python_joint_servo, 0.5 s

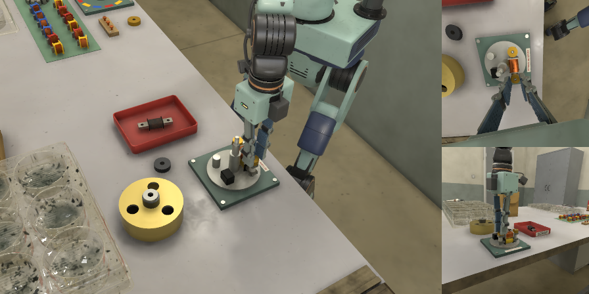R joints 5 37 29 103 -24 46 -40, 499 151 87, 0 0 -100, -97 23 0, 22. Torso joints 320. Base. Camera 1084 451 755, -59 -39 -71, -59 80 5
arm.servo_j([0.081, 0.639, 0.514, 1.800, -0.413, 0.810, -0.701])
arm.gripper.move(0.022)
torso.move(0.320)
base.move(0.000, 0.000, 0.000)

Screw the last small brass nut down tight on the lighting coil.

arm.servo_j([-0.137, 0.591, 0.224, 1.799, -0.177, 0.774, 0.279])
arm.gripper.move(0.013)
